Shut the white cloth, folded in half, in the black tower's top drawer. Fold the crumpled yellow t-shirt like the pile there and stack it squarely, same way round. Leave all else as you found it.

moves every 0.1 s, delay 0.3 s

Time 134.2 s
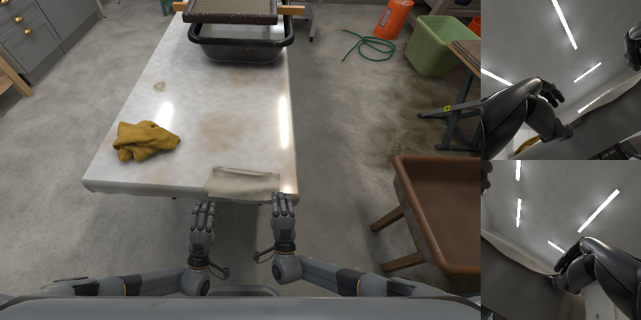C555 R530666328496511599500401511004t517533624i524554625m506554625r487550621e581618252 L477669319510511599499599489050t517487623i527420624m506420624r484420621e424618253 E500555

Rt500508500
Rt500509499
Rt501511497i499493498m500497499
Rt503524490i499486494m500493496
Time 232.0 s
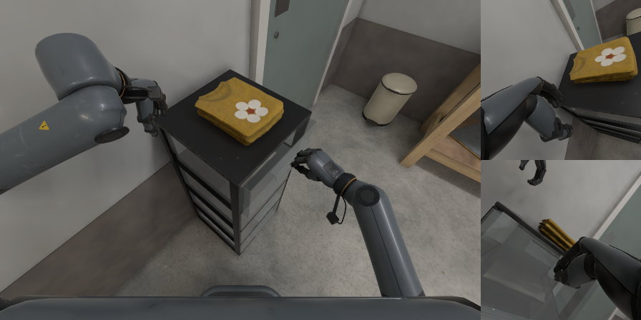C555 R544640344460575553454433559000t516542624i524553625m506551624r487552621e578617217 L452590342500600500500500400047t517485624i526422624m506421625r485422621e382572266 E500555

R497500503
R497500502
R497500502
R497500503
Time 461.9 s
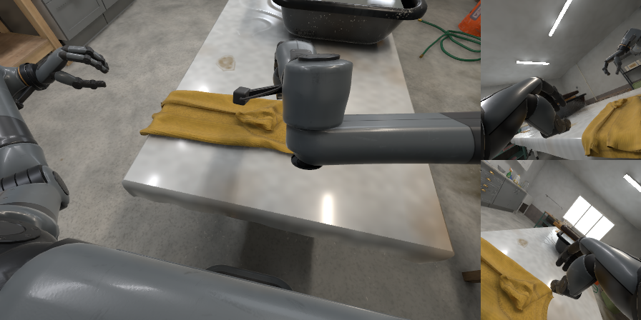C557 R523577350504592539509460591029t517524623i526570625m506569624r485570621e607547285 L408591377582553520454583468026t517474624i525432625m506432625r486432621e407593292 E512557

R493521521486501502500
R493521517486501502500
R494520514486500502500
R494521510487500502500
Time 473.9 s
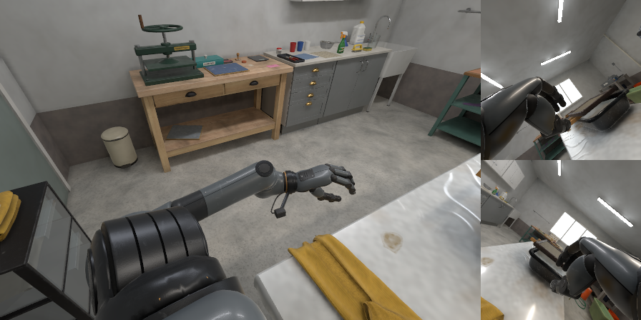C538 R613607262552578536563437545029t517524623i526569625m506569624r485570621e578597142 L573611353584554503446584499026t517474624i525432625m506432625r486432621e439605317 E562538

R512515491506501490500e490502493 L515511467500488498500
R511515491507501491500e492503494 L516511467501488499500
R510514491507501491500 L516509467501489499500
R508513492505501492500 L514508469500490498500e518532481
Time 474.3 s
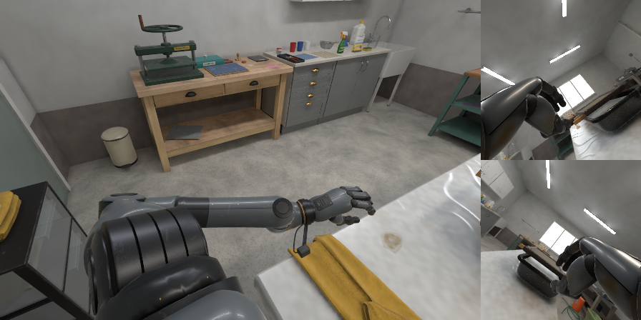C538 R619614258563565542554424537029t517524623i526569625m506569624r485570621e573597138 L581615338585550517451586490026t517474624i525432625m506432625r486432621e442596328 E562538

R506512493504501493500 L512506473500492498500e515531476
R504509495504500494500 L510505480500494499500e513522481
R503506497503500496500 L507503486501496499500e509514488
L503502493e504507494
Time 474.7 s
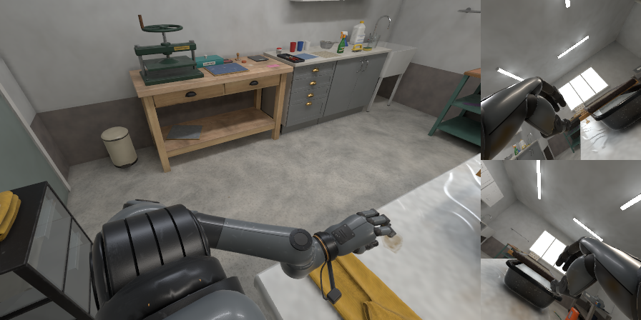C538 R623619254571552546544415529029t517524623i526569625m506569624r485570621e571598137 L587619325582548532455588483026t517474624i525432625m506432625r486432621e449608322 E562538

Le501502498
hold
hold
hold
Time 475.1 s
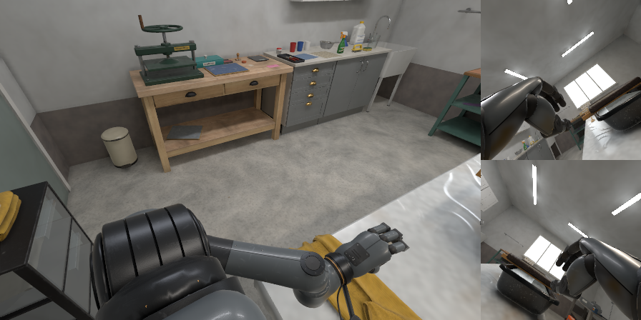C538 R624621253574547548540412525029t517524623i526569625m506569624r485570621e571599138 L590620320581547536457588481026t517474624i525432625m506432625r486432621e452612318 E562538

hold
E490503
E466510
E433519
E400528
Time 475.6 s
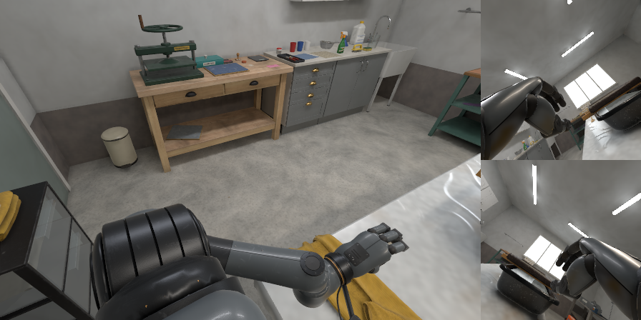C538 R624621253574547548540412525029t517524623i526569625m506569624r485570621e571599138 L589620320581547536457588481026t517474624i525432625m506432625r486432621e452612318 E562538

E375534
E361538
E359538
L500499500499500500500 E371535
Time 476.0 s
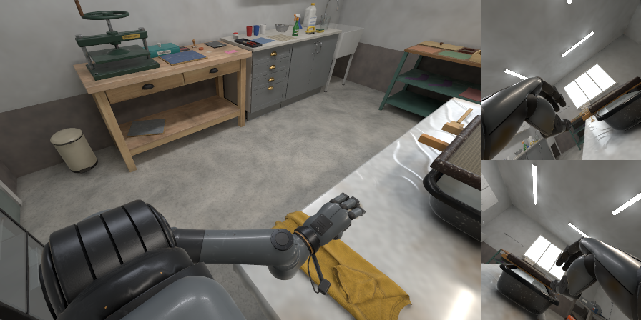C543 R611619289556547568530412536029t517524623i526569625m506569624r485570621e595597163 L559619343566547558465588470026t517474624i525432625m506432625r486432621e428610300 E545543

E395529
L500500500 E429520
hold
hold
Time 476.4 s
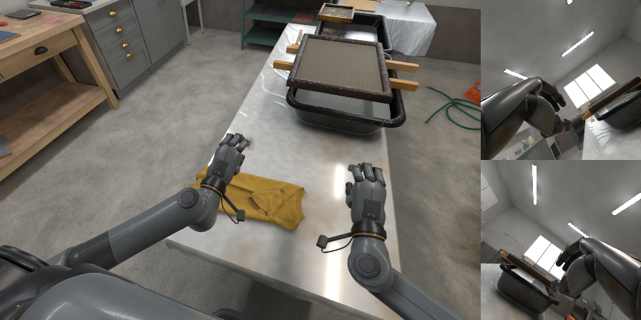C552 R560616342509547588505412547029t517524623i526569625m506569624r485570621e617594228 L486615357523547585488588454026t517474624i525432625m506432625r486432621e401607249 E511552

hold
hold
hold
hold
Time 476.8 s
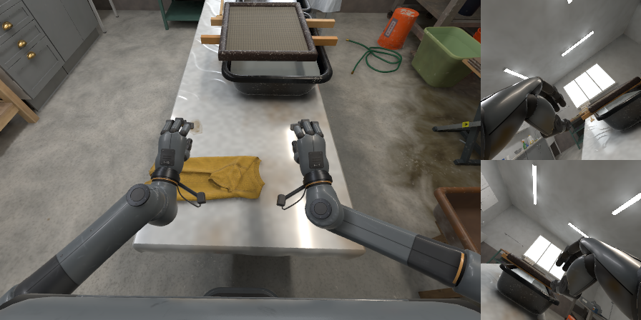C555 R539615352493547588497412547029t517524623i526569625m506569624r485570621e615593250 L464615353507547588496588453026t517474624i525432625m506432625r486432621e400606231 E500555

hold
B499500504
B497500516
B495500534
L498499499 B492500551
R498500499 B490499561
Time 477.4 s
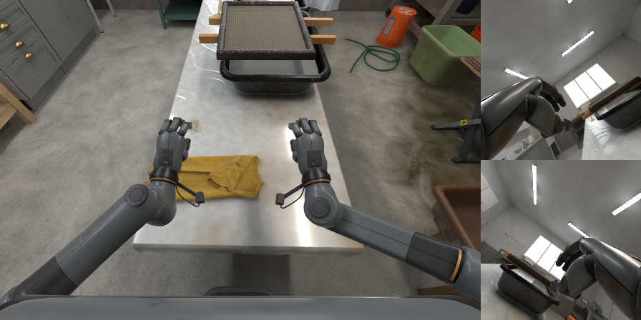C555 R539616352493547588496412547029t517524623i526569625m506569624r485570621e615593250 L463615353507547588496588453026t517474624i525432625m506432625r486432621e399606231 E500555

R498500499 L498500499 B489499566
R499499500 B489499566
B489499561
B491500551
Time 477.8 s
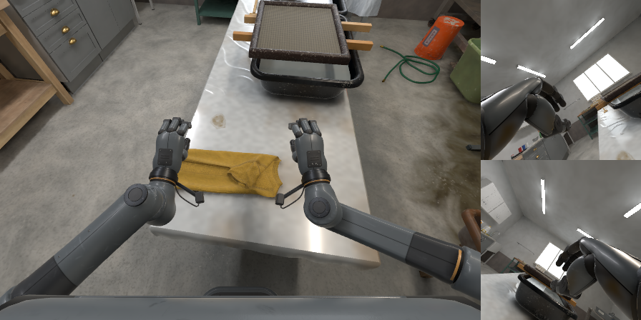C555 R538616352493547588496412547029t517524623i526569625m506569624r485570621e615593250 L463615353507547588497588453026t517474624i525432625m506432625r486432621e400605231 E500555

B494500536
R501501500 L501500500 B497500519
R502501500 L502500501 B499500507
B500500507
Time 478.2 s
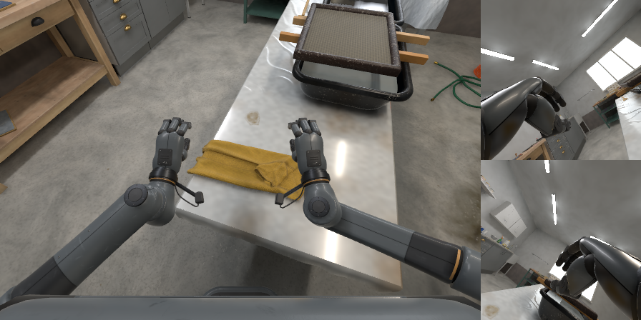C555 R538615352493547588496412547029t517524623i526569625m506569624r485570621e615593251 L463614353507547588497588453026t517474624i525432625m506432625r486432621e400605231 E500555

B500500516
L500500500 B500500528
L498500499 B500500537
B500500545
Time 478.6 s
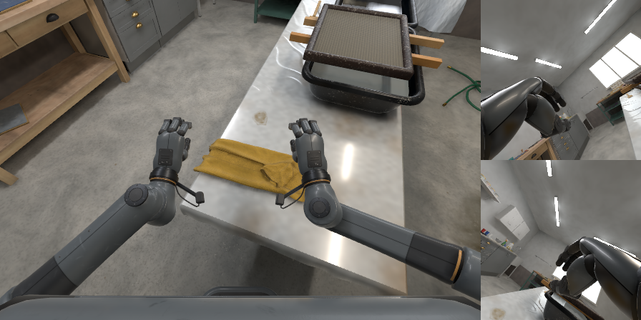C555 R538616352493547588497412547029t517524623i526569625m506569624r485570621e615593250 L463614353507547588496588453026t517474624i525432625m506432625r486432621e399606231 E500555

R499500501 L499500500 B500500552
B500500558
B500500564
B500500570
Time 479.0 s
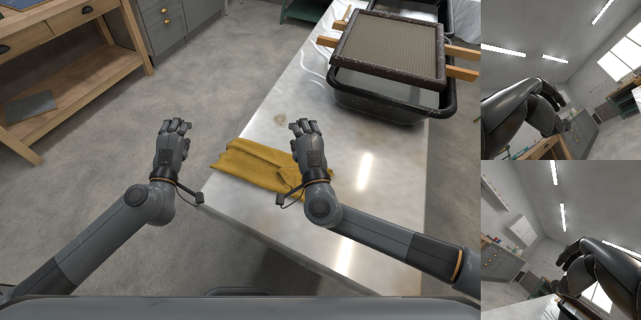C555 R538615352493547588496412547029t517524623i526569625m506569624r485570621e615593250 L463615353507547588497588453026t517474624i525432625m506432625r486432621e399605231 E500555

L499500499 B500500575
R499500500 B500500578
B500500580
L500500500 B500500582
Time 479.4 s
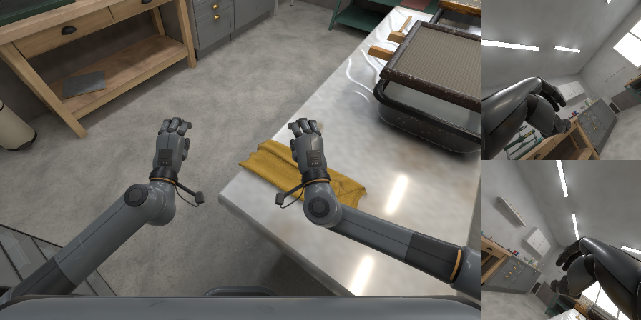C555 R538615352493547588496412547029t517524623i526569625m506569624r485570621e615593250 L463615353507547588497588453026t517474624i525432625m506432625r486432621e399605231 E500555

B500500582
B500500581
B500500579
B500500577
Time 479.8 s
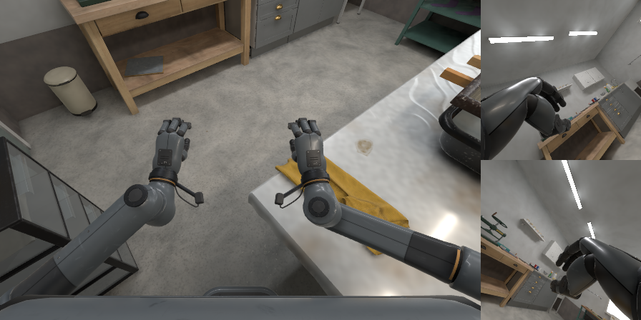C555 R538616352493547588496412547029t517524623i526569625m506569624r485570621e615593250 L463615353507547588497588453026t517474624i525432625m506432625r486432621e399605231 E500555

B500500573
B500500568
B500500562
B500500555
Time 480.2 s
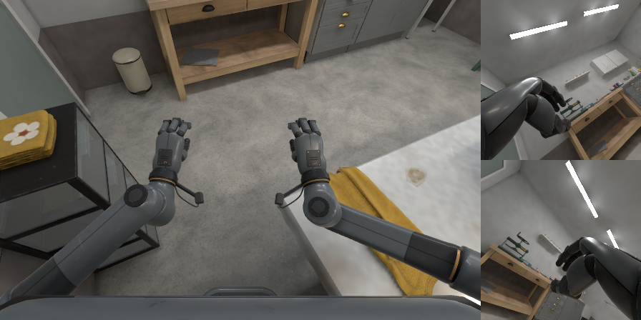C555 R538616352493547588496412547029t517524623i526569625m506569624r485570621e615593251 L463615353507547588497588453026t517474624i525432625m506432625r486432621e399605231 E500555

R501500499 B500500548
L501500500 B500500540
B500500532
B500500522
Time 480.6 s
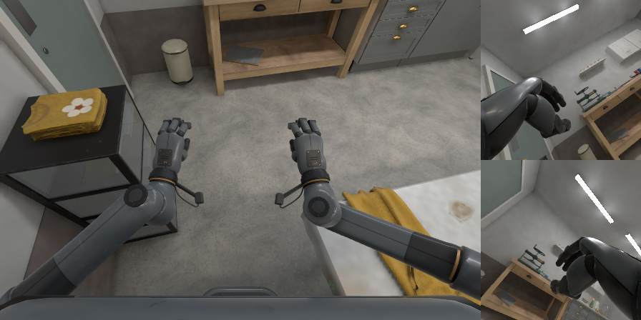C555 R538616352493547588496412547029t517524623i526569625m506569624r485570621e615593250 L463615353507547588497588453026t517474624i525432625m506432625r486432621e399605231 E500555

L501499500 B500500513
R502500500
L501500500 B504500501
B512500499
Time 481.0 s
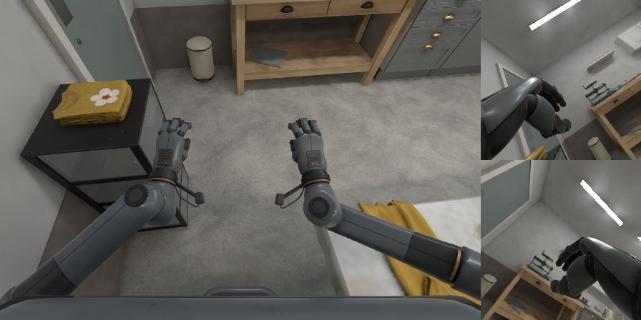C555 R538616352493547588496412547029t517524623i526569625m506569624r485570621e615593250 L463615353507547588497588453026t517474624i525432625m506432625r486432621e400605231 E500555

B520500499
L500502504 B527500500
R499501503 B534500500
B541500500
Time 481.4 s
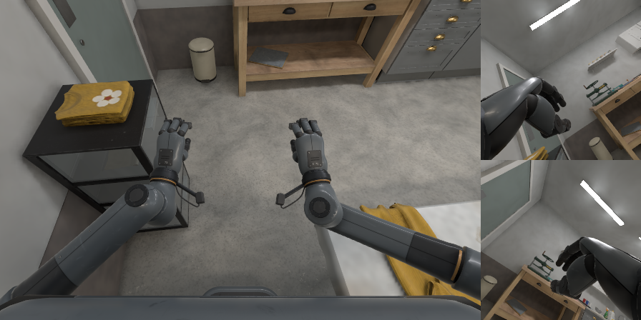C555 R539615352493547588496412547029t517524623i526569625m506569624r485570621e615593251 L463614353507547588497588453026t517474624i525432625m506432625r486432621e400606232 E500555

B547500500
B553500500
B558500500
B562500500
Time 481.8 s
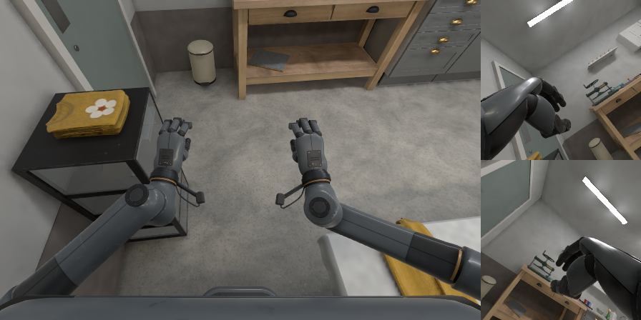C555 R539615352493547588496412547029t517524623i526569625m506569624r485570621e615593251 L463614353507547588497588453026t517474624i525432625m506432625r486432621e400606232 E500555

B565500500
B568500500
B570500500
B571500500
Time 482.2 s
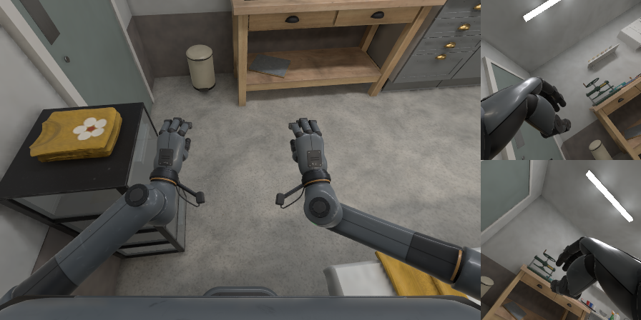C555 R539615352493547588496412547029t517524623i526569625m506569624r485570621e615593250 L463615353507547588497588453026t517474624i525432625m506432625r486432621e400606231 E500555

B571500500
B571500500
B569500500
B566500500
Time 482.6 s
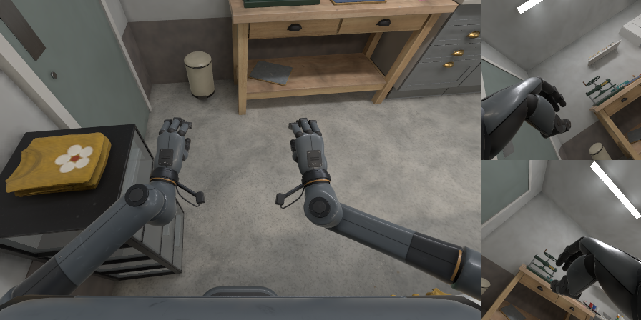C555 R539615352493547588496412547029t517524623i526569625m506569624r485570621e615593250 L463615353507547588497588453026t517474624i525432625m506432625r486432621e400606231 E500555

B563500500
B559500500
B554500500
B548500500
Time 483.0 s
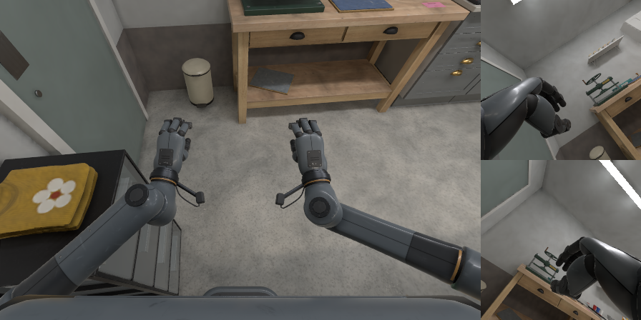C555 R539616352493547588496412547029t517524623i526569625m506569624r485570621e615593250 L463615353507547588497588453026t517474624i525432625m506432625r486432621e400606231 E500555

B542500500
B535500500
B528500500
B521500500
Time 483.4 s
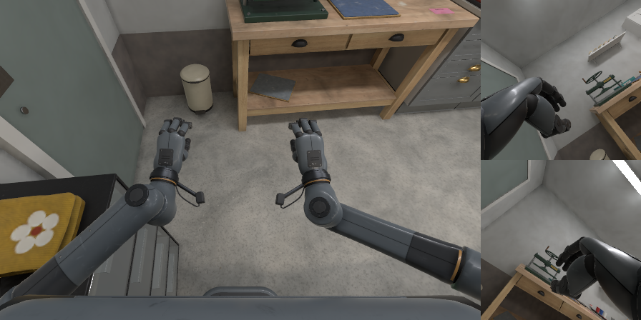C555 R539616351493547588496412547029t517524623i526569625m506569624r485570621e615593250 L463615353507547588497588453026t517474624i525432625m506432625r486432621e400606231 E500555

B514500500
hold
B503500497
B505500490
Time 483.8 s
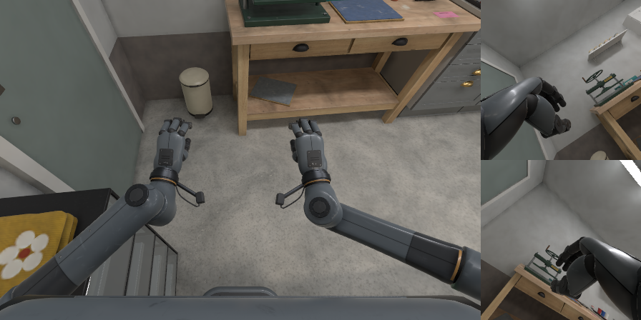C555 R539616351493547588496412547029t517524623i526569625m506569624r485570621e615593250 L463615353507547588497588453026t517474624i525432625m506432625r486432621e400606231 E500555

B509500481
B514500472
R502502502 L501501503 B519499464
B522499457
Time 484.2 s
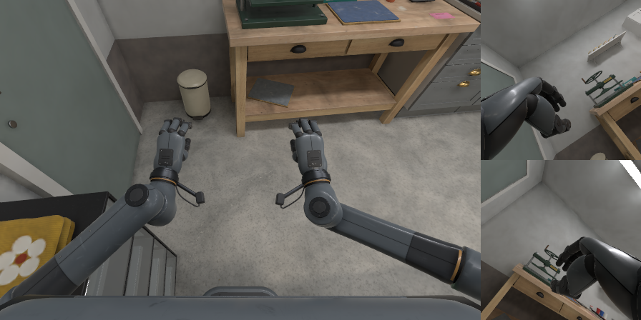C555 R539615352493547588496412547029t517524623i526569625m506569624r485570621e616593251 L463614353507547588497588453026t517474624i525432625m506432625r486432621e400606232 E500555

B525499451
L501500500 B529499446
B532498439
B535498434
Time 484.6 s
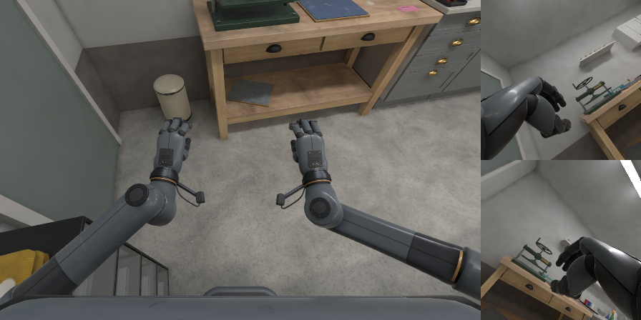C555 R539616352493547588496412547029t517524623i526569625m506569624r485570621e616593250 L463615353507547588497588453026t517474624i525432625m506432625r486432621e400606231 E500555

L501500501 B538498430
R502500500 B540497426
L501500500 B541497421
B542497420
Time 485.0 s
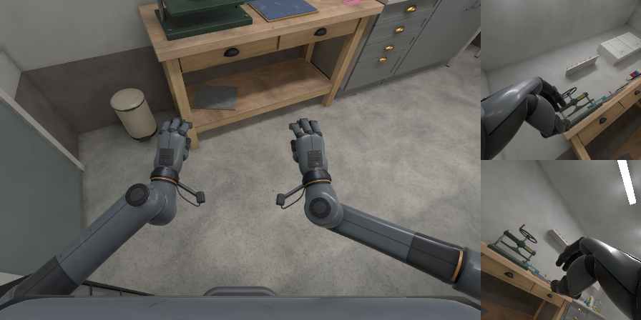C555 R539615352493547588496412547029t517524623i526569625m506569624r485570621e616593250 L464615353507547588497588453026t517474624i525432625m506432625r486432621e400606232 E500555

B543497420
B544496418
L501500500 B544496417
B543496419
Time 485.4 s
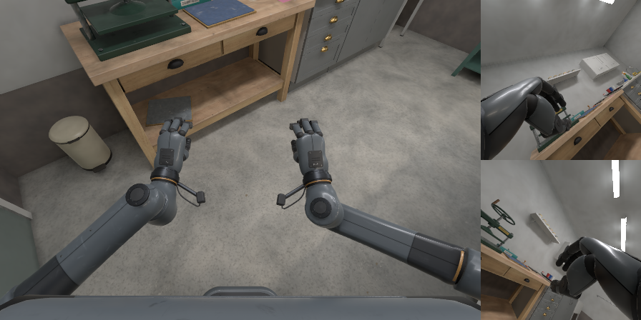C555 R539615351493547588496412547029t517524623i526569625m506569624r485570621e616592250 L464615353507547588497588453026t517474624i525432625m506432625r486432621e400606232 E500555

B542497423
B541497425
L500499499 B540497427
B538497429
